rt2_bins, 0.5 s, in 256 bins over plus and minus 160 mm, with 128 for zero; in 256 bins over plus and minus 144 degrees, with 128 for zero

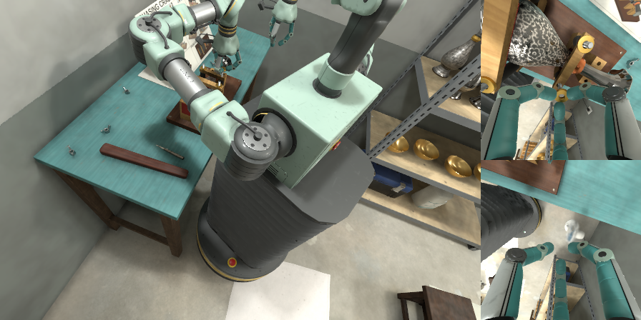R 383 -342 1030, 0 0 -100, 21 -98 0, 27, tips 0 -22 147, 18 11 147, -18 10 147. L 427 -104 960, 1 -7 -100, 99 -13 2, 18, tips 0 19 132, 15 -7 131, -12 -10 132. Base. Camera -83 478 1522, 27 -50 -83, -71 -68 18

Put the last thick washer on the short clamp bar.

0 128 128 128 128 128 128 207 128 128 128 128 128 128 128 128 128 127 129 116 128 127 128 229 128 128 128 128 128 128 128 128 128 128 128 128
